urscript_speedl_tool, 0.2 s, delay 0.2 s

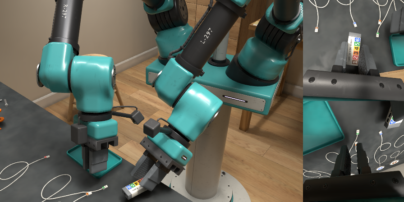R -121 454 481, -4 94 -34, 67 -22 -71, 16. L -16 468 454, -62 63 -46, -58 3 82, 24. Camera 1330, 0 52 85, 100 0 0

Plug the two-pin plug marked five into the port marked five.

speedl(in_tool([-0.009, 0.022, 0.036, 0.36, -0.02, 0.16]), a=5) # right
rq_move(213) # right
speedl(in_tool([0.023, -0.078, -0.078, -0.17, 0.36, 1.31]), a=5) # left
rq_move(255) # left
